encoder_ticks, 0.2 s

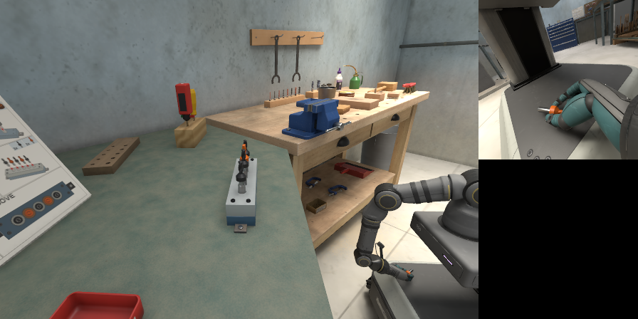R joints 23 104 3 75 -14 70 -105, 129 -87 260, -77 -44 -47, -50 87 0, 8, tips 13 23 104, 13 51 106, 5 37 56. Torso joints 219. Base. Camera 765 745 1167, 10 -91 -39, -100 -9 -4
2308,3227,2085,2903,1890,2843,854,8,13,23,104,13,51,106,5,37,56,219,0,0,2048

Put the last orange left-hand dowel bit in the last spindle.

2309,3206,2085,2931,1889,2838,856,0,14,35,101,14,40,102,5,37,55,220,0,0,2048
